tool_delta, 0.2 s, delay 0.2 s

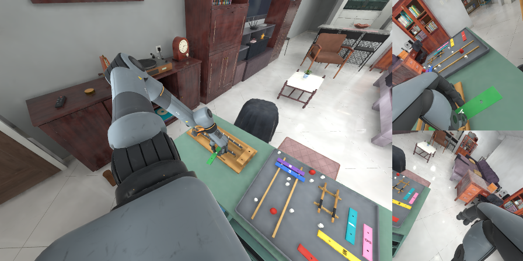R 488 211 -389, 0 100 0, 88 0 47, 96, tips 17 -13 122, 29 106 123, 6 107 125, -18 107 121. L 115 590 409, 0 100 -1, -85 0 53, 12, tips 17 -31 123, 25 -59 124, 6 -60 124, -14 -43 56. Base. Head 62 46. Camera 681, 0 72 70, 100 0 0

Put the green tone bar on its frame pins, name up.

R500500500t500500500 L411552498500500515488t503485495i499507498m500505498r500500500 B500500500
